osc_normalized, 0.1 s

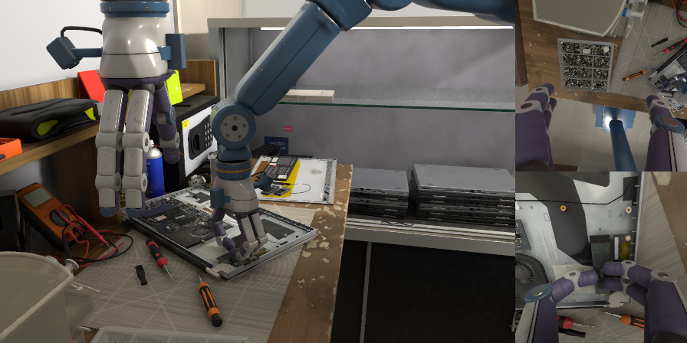R 620 -54 765, 0 0 -100, -77 64 0, 6, tips 0 -13 128, 12 10 129, -12 10 129. L 659 225 1011, 0 0 -100, 0 -100 0, 126, tips 0 75 145, 12 -74 147, -12 -74 147. Camera 508 638 1153, 10 -94 -32, -99 -10 -1

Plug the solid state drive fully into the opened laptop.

[0.000, -0.008, 0.041, 0.000, 0.000, 0.000, 0.85, 0.000, -0.013, 0.004, 0.000, 0.013, 0.002, 0.000, 0.021, 0.003, 0.000, 0.000, 0.000, 0.000, 0.000, 0.000, -1.00, 0.000, 0.000, 0.000, 0.000, 0.000, 0.000, 0.000, 0.000, 0.000]
